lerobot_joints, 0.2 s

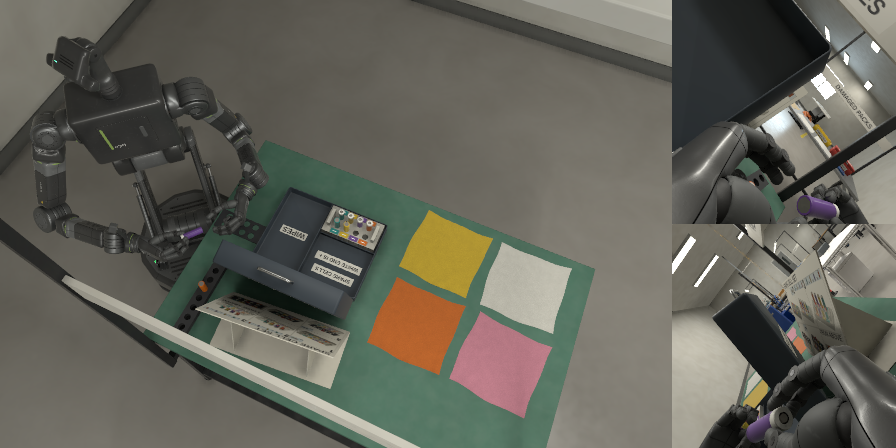R joints 22 25 -42 111 78 -23 48, 403 76 1001, -20 98 0, 98 20 0, 13, tips 14 32 124, 24 59 126, 6 61 124, -10 43 56, -22 42 51. L joints -14 18 16 125 92 -48 30, 381 181 1001, 20 -98 1, -98 -20 0, 38, tips 15 -20 124, 24 -73 125, 7 -73 125, -10 -40 66, -22 -39 60. Torso joints 312. Base. Camera 1252 339 2564, -43 12 -90, 30 95 -1
{"right_j1.pos": 22.2, "right_j2.pos": 25.2, "right_j3.pos": -42.3, "right_j4.pos": 110.6, "right_j5.pos": 78.3, "right_j6.pos": -23.0, "right_j7.pos": 47.7, "right_grip.pos": 13, "right_thumb_x.pos": 14.4, "right_thumb_y.pos": 32.2, "right_thumb_z.pos": 124.2, "right_index_x.pos": 24.3, "right_index_y.pos": 59.2, "right_index_z.pos": 125.5, "right_middle_x.pos": 5.7, "right_middle_y.pos": 60.7, "right_middle_z.pos": 124.1, "right_ring_x.pos": -10.0, "right_ring_y.pos": 43.4, "right_ring_z.pos": 55.7, "right_little_x.pos": -21.9, "right_little_y.pos": 41.6, "right_little_z.pos": 50.6, "left_j1.pos": -14.0, "left_j2.pos": 18.1, "left_j3.pos": 16.1, "left_j4.pos": 124.6, "left_j5.pos": 92.1, "left_j6.pos": -48.1, "left_j7.pos": 30.2, "left_grip.pos": 39, "left_thumb_x.pos": 14.6, "left_thumb_y.pos": -20.0, "left_thumb_z.pos": 124.2, "left_index_x.pos": 23.6, "left_index_y.pos": -73.0, "left_index_z.pos": 125.2, "left_middle_x.pos": 6.7, "left_middle_y.pos": -72.8, "left_middle_z.pos": 125.3, "left_ring_x.pos": -9.8, "left_ring_y.pos": -40.2, "left_ring_z.pos": 66.1, "left_little_x.pos": -21.6, "left_little_y.pos": -38.9, "left_little_z.pos": 59.9, "t1.pos": 311.5, "forward.pos": 0.0, "left.pos": 0.0, "turn_left.pos": 0.0}

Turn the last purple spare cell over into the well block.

{"right_j1.pos": 22.4, "right_j2.pos": 25.2, "right_j3.pos": -42.3, "right_j4.pos": 110.3, "right_j5.pos": 78.8, "right_j6.pos": -23.0, "right_j7.pos": 47.3, "right_grip.pos": 0, "right_thumb_x.pos": 16.8, "right_thumb_y.pos": 46.0, "right_thumb_z.pos": 120.1, "right_index_x.pos": 22.5, "right_index_y.pos": 50.7, "right_index_z.pos": 122.5, "right_middle_x.pos": 5.6, "right_middle_y.pos": 55.4, "right_middle_z.pos": 122.3, "right_ring_x.pos": -10.1, "right_ring_y.pos": 43.6, "right_ring_z.pos": 55.6, "right_little_x.pos": -21.5, "right_little_y.pos": 41.6, "right_little_z.pos": 50.5, "left_j1.pos": -13.8, "left_j2.pos": 18.1, "left_j3.pos": 16.0, "left_j4.pos": 124.3, "left_j5.pos": 92.1, "left_j6.pos": -48.1, "left_j7.pos": 30.0, "left_grip.pos": 39, "left_thumb_x.pos": 14.8, "left_thumb_y.pos": -20.2, "left_thumb_z.pos": 123.9, "left_index_x.pos": 23.6, "left_index_y.pos": -72.5, "left_index_z.pos": 125.2, "left_middle_x.pos": 6.7, "left_middle_y.pos": -72.4, "left_middle_z.pos": 125.3, "left_ring_x.pos": -9.9, "left_ring_y.pos": -40.4, "left_ring_z.pos": 65.5, "left_little_x.pos": -21.4, "left_little_y.pos": -39.0, "left_little_z.pos": 60.0, "t1.pos": 311.5, "forward.pos": 0.0, "left.pos": 0.1, "turn_left.pos": 0.0}
